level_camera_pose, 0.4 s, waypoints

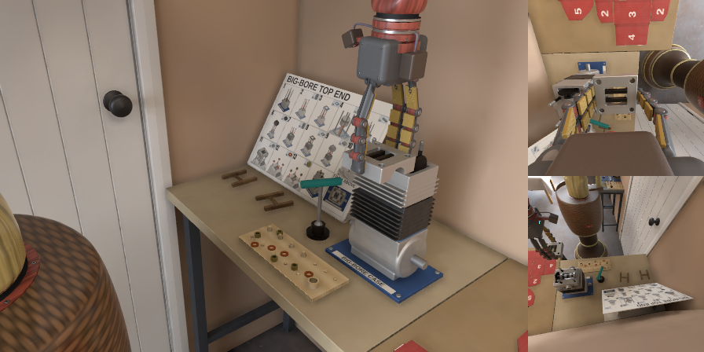R 180 268 626, 0 100 1, -81 1 -59, 79. Base. Camera 562, 0 44 90, 100 0 0
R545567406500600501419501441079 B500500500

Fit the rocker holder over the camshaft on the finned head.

R558561430500600500419500442070
